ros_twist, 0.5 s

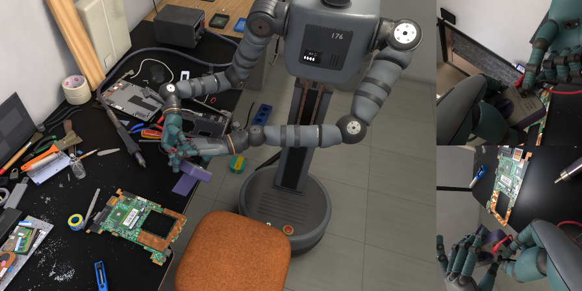R 389 -322 117, 53 85 6, 60 -32 -74, 0, tips 12 36 124, 17 52 124, 7 45 63, -10 43 56, -22 42 51. L 451 -297 116, 57 -43 -70, -19 76 -62, 56, tips 18 -8 126, 23 -87 128, 3 -73 130, -13 -75 121, -38 -123 85. Camera 1020 -11 907, -64 -21 -74, -32 95 1

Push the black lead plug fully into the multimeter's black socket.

right_twist: {linear: {x: 0.003, y: -0.004, z: 0.006}, angular: {x: 0.00, y: 0.00, z: 0.00}}
right_gripper: {position: 0.000}
right_thumb: {thumb_x: 0.000, thumb_y: 0.000, thumb_z: 0.000}
right_index: {index_x: 0.000, index_y: 0.000, index_z: 0.000}
right_middle: {middle_x: 0.000, middle_y: 0.000, middle_z: 0.000}
right_ring: {ring_x: 0.000, ring_y: 0.000, ring_z: 0.000}
right_little: {little_x: 0.000, little_y: 0.000, little_z: 0.000}
left_twist: {linear: {x: 0.000, y: 0.000, z: 0.000}, angular: {x: 0.00, y: 0.00, z: 0.00}}
left_gripper: {position: 0.042}
left_thumb: {thumb_x: 0.000, thumb_y: 0.000, thumb_z: 0.000}
left_index: {index_x: 0.000, index_y: 0.000, index_z: 0.000}
left_middle: {middle_x: 0.000, middle_y: 0.000, middle_z: 0.000}
left_ring: {ring_x: 0.000, ring_y: 0.000, ring_z: 0.000}
left_little: {little_x: 0.000, little_y: 0.000, little_z: 0.000}
